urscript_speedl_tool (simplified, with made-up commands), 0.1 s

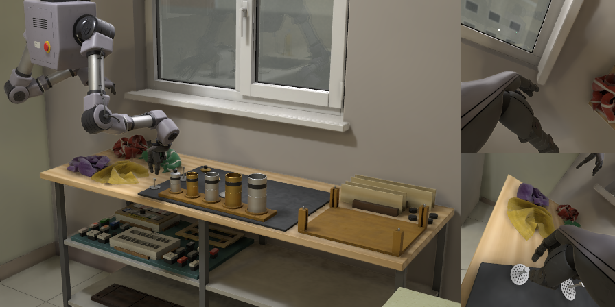R -312 884 2720, 0 100 0, -51 0 86, 6, tips 15 31 124, 22 62 125, 5 43 74, -11 40 66, -27 38 59. L -612 685 3269, -21 81 56, -65 31 -69, 96, tips 15 12 123, 26 -105 124, 5 -106 125, -16 -106 122, -40 -102 103. Base. Camera 970, 0 28 96, 100 -1 0

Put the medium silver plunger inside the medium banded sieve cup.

right: speedl(in_tool([0.010, 0.001, 0.041, 0.00, 0.00, 0.00]), a=5)
right: rq_move(221)
right: set_thumb([0.000, 0.000, 0.000])
right: set_index([0.000, 0.000, 0.000])
right: set_middle([0.000, 0.000, 0.000])
right: set_ring([0.000, 0.000, 0.000])
right: set_little([0.000, 0.000, 0.000])
left: speedl(in_tool([0.000, 0.000, 0.000, 0.00, 0.00, 0.00]), a=5)
left: rq_move(0)
left: set_thumb([0.000, 0.000, 0.000])
left: set_index([0.000, 0.000, 0.000])
left: set_middle([0.000, 0.000, 0.000])
left: set_ring([0.000, 0.000, 0.000])
left: set_little([0.000, 0.000, 0.000])
set_base([0.000, 0.000, 0.00])
